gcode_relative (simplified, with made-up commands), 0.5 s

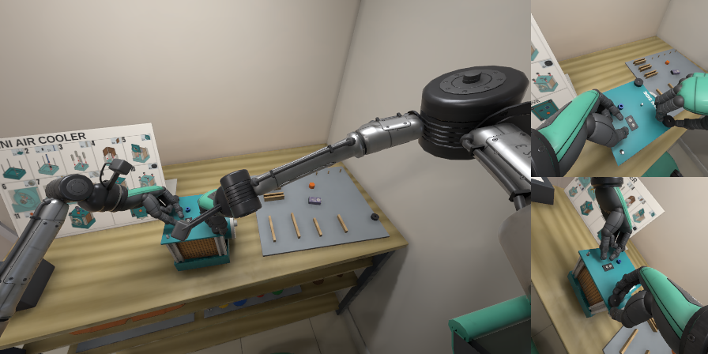R 413 24 167, 1 0 -100, 88 47 1, 21, tips 13 26 124, 24 64 125, 7 60 125, -10 43 56, -22 42 51. L 461 122 166, -36 -53 -77, -93 26 25, 6, tips 15 -32 125, 16 -61 124, 6 -44 74, -10 -40 66, -22 -39 59. Base. Head -14 41. Camera 89 -21 611, 72 -18 -68, -23 -97 0

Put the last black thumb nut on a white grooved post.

T1 G91 G1 X0.0 Y0.0 Z0.0 A0.0 B0.0 C0.0 S33.1
T1 M100 (thumb) 1.1 -2.9 0.7
T1 M100 (index) 0.0 5.9 0.7
T1 M100 (middle) -1.0 10.3 0.2
T1 M100 (ring) 1.0 -3.2 6.4
T1 M100 (little) -0.5 -1.4 4.1
T2 G91 G1 X0.0 Y0.0 Z0.0 A0.0 B0.0 C0.0 S22.7
